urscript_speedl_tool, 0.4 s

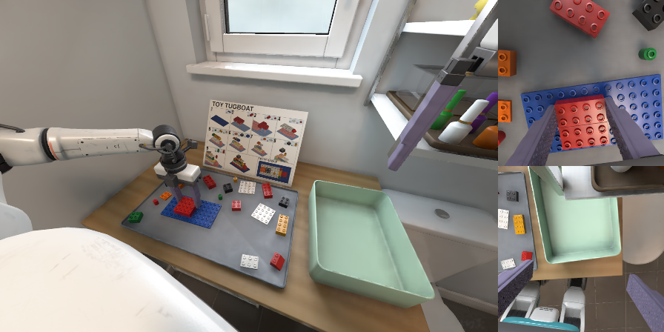R 281 154 161, 0 100 0, 85 0 -52, 128. L -216 483 376, 0 100 0, 96 0 -28, 62. Base. Head 31 40. Camera 513, 0 64 77, 100 0 0

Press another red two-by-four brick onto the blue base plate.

speedl(in_tool([0.000, 0.000, 0.000, 0.00, 0.00, 0.00]), a=5) # right
rq_move(0) # right
speedl(in_tool([0.002, 0.001, -0.013, 0.00, 0.00, 0.00]), a=5) # left
rq_move(101) # left
set_base([0.000, 0.000, 0.000])
set_head([0.00, 0.00])
